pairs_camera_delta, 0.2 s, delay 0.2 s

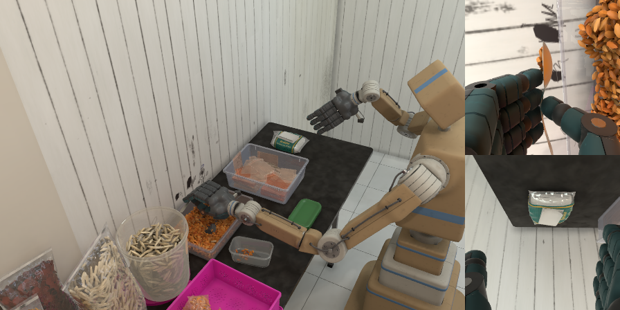R 439 -192 2052, -61 32 72, -52 52 -67, 156, tips 0 -96 181, 43 93 184, 14 93 184, -14 93 184, -43 93 184. L -155 174 1761, -84 -17 52, 10 89 45, 0, tips 0 11 178, 43 -10 183, 14 -10 183, -14 -10 183, -43 -10 183. Camera 2031, -6 -81 -58

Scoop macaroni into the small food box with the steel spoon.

R: position x=+0 y=+0 z=+0 | L: position x=+4 y=-6 z=-7 rotation rx=+1.5 ry=-1.8 rz=-0.2 thumb thumb_x=+0 thumb_y=-20 thumb_z=-10 index index_x=+0 index_y=+8 index_z=-4 middle middle_x=+0 middle_y=+10 middle_z=-4 ring ring_x=+0 ring_y=+10 ring_z=-4 little little_x=+0 little_y=+9 little_z=-4
